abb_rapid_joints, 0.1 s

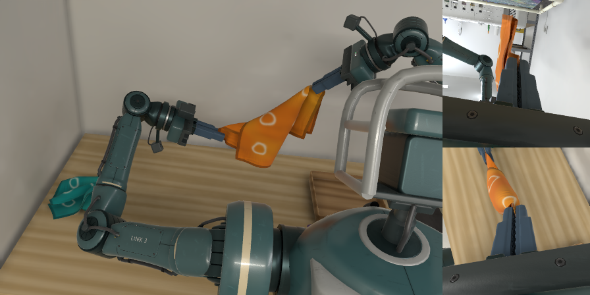R joints 112 19 -64 88 -75 77 -4, 436 68 1273, 25 66 -71, 97 -18 18, 2. L joints 40 57 -8 91 133 -91 119, 438 277 1117, 4 -96 -28, 100 2 8, 2. Torso joints 361. Base. Camera -428 264 1675, 82 0 -57, 6 -99 8
T_ROB_R: MoveAbsJ [112.0,19.3,-64.3,88.3,-75.0,77.3,-4.3], vmax, fine, tool0;
T_ROB_R: g_MoveTo 2.2;
T_ROB_L: MoveAbsJ [39.6,57.4,-8.1,91.5,132.7,-91.4,119.4], vmax, fine, tool0;
T_ROB_L: g_MoveTo 1.8;
Set_torso [360.8];
Set_base [0.0,0.0,0.0];

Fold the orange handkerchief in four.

T_ROB_R: MoveAbsJ [109.9,21.7,-64.6,91.8,-75.7,76.2,-4.0], vmax, fine, tool0;
T_ROB_R: g_MoveTo 4.3;
T_ROB_L: MoveAbsJ [46.5,59.2,-11.8,92.0,129.5,-94.3,123.7], vmax, fine, tool0;
T_ROB_L: g_MoveTo 0.2;
